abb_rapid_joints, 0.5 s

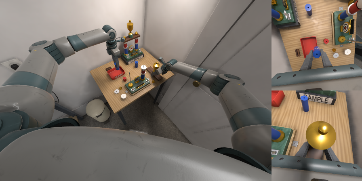R joints 64 24 -91 68 69 -39 4, 771 -69 19, 37 38 -85, 71 -70 0, 57. L joints 75 39 -81 83 79 -88 -1, 680 277 164, -1 0 -100, -70 -71 1, 33. Torso joints 819. Base. Camera 124 12 728, 50 9 -86, 17 -99 0
T_ROB_R: MoveAbsJ [64.2,23.6,-90.5,68.4,69.1,-39.3,3.7], vmax, fine, tool0;
T_ROB_R: g_MoveTo 57.1;
T_ROB_L: MoveAbsJ [74.6,39.2,-80.9,83.4,78.7,-88.1,-1.2], vmax, fine, tool0;
T_ROB_L: g_MoveTo 32.7;
Set_torso [819.3];
Set_base [0.0,0.0,0.0];

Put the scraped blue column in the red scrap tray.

T_ROB_R: MoveAbsJ [64.3,23.8,-90.5,68.7,69.0,-39.3,3.9], vmax, fine, tool0;
T_ROB_R: g_MoveTo 47.0;
T_ROB_L: MoveAbsJ [71.1,37.6,-81.2,72.1,76.6,-82.6,-10.4], vmax, fine, tool0;
T_ROB_L: g_MoveTo 23.1;
Set_base [0.0,-0.1,0.0];
